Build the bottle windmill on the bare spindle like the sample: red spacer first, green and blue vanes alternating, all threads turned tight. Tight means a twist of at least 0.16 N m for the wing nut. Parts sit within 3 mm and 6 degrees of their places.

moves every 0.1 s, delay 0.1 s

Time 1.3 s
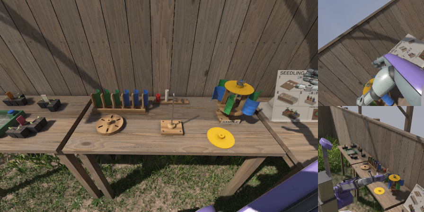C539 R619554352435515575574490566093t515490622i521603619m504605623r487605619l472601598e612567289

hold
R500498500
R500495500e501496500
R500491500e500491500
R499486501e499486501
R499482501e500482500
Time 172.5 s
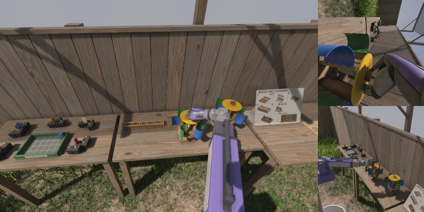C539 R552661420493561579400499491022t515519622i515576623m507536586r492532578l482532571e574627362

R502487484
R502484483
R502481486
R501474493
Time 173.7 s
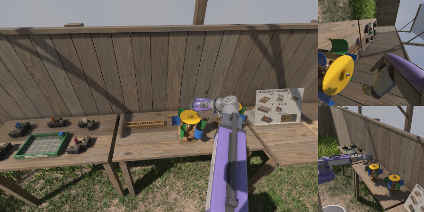C539 R552637413493561579400499491022t515519622i515576623m507536586r492532578l482532571e574607355

hold
B501497500
B503491500
B505483500
B507475500
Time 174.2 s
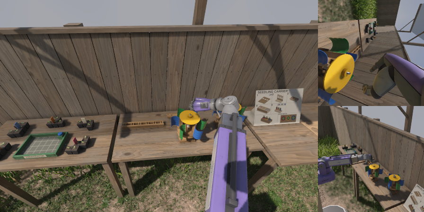C539 R556634419492561579400499491022t515519622i515576623m507536586r492532578l482532571e578605361

B510467500
B512460500
B514454499
B516449499
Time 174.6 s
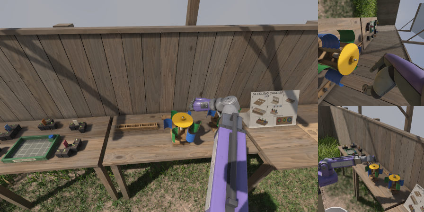C539 R557635416493561579400499492022t515519622i515576623m507536586r492532578l482532571e577605357

B517444500
B518440500
R501499499 B519437500
B520435499
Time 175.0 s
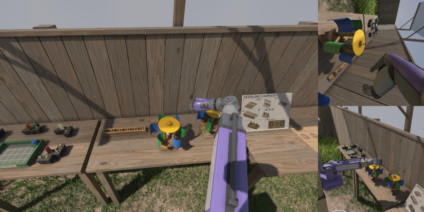C539 R558638415493561579400499492022t515519622i515576623m507536586r492532578l482532571e577608356

B520433499
B520434500
B520436500
B519438499
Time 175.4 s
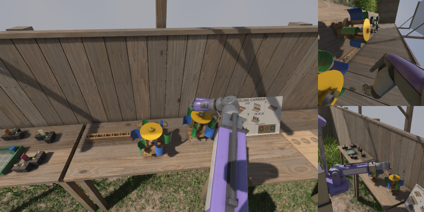C539 R563636416492561579400499491022t515519622i515576623m507536586r492532578l482532571e585607358

B518440499
B517444500
B515449500
B514455500
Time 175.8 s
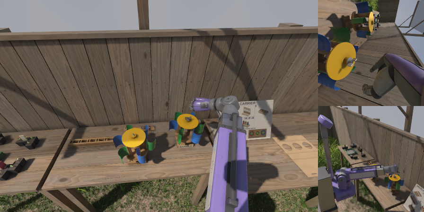C539 R561636418492561579400499491022t515519622i515576623m507536586r492532578l482532571e583607360

B512461500
B510468500
B507476500
B505484500
